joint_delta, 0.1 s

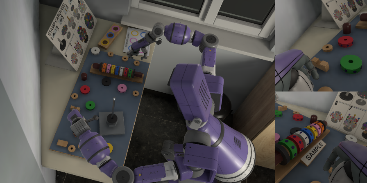R joints 112 95 -76 95 120 -58 -16, 473 -427 44, -9 33 -94, 97 25 0, 27, tips 16 18 107, 16 75 108, 6 44 74, -10 40 66. L joints 117 28 -74 70 93 -59 8, 661 30 32, -19 -28 -94, -82 58 0, 27, tips 16 -18 107, 16 -75 108, 6 -44 74, -10 -40 66. Torso joints 245. Base. Camera 390 740 1539, 2 -54 -84, -97 -21 12

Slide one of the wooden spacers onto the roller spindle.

R488499489496507519479501t500500500i500500500m500500500r500500501 L500500500500500500500501t500500501i500501500m500500500r500500500 B500500500
